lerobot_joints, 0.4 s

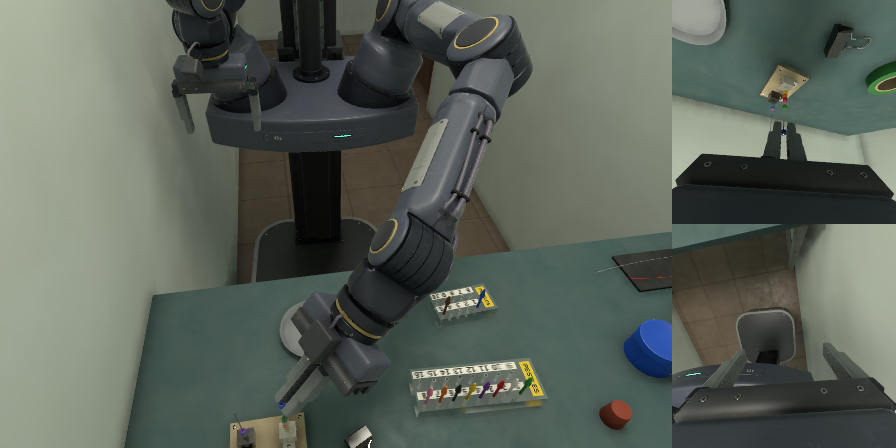R joints 88 -57 79 139 44 58 -39, 260 -165 187, 0 0 -100, 0 -100 0, 110. L joints 3 80 35 43 -22 38 -53, 736 -44 107, 36 -62 -70, 87 50 1, 7. Torso joints 554. Camera 936 -3 599, -70 5 -71, 7 100 0
{"right_j1.pos": 88.4, "right_j2.pos": -57.2, "right_j3.pos": 79.3, "right_j4.pos": 139.2, "right_j5.pos": 44.0, "right_j6.pos": 58.3, "right_j7.pos": -39.1, "right_grip.pos": 100, "left_j1.pos": 3.4, "left_j2.pos": 80.1, "left_j3.pos": 35.1, "left_j4.pos": 43.2, "left_j5.pos": -21.8, "left_j6.pos": 37.7, "left_j7.pos": -53.1, "left_grip.pos": 7, "t1.pos": 554.0}

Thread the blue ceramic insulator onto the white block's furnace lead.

{"right_j1.pos": 88.5, "right_j2.pos": -57.2, "right_j3.pos": 79.3, "right_j4.pos": 139.2, "right_j5.pos": 44.0, "right_j6.pos": 58.3, "right_j7.pos": -39.1, "right_grip.pos": 100, "left_j1.pos": 4.1, "left_j2.pos": 83.2, "left_j3.pos": 35.2, "left_j4.pos": 42.0, "left_j5.pos": -21.9, "left_j6.pos": 36.2, "left_j7.pos": -55.0, "left_grip.pos": 5, "t1.pos": 553.9}
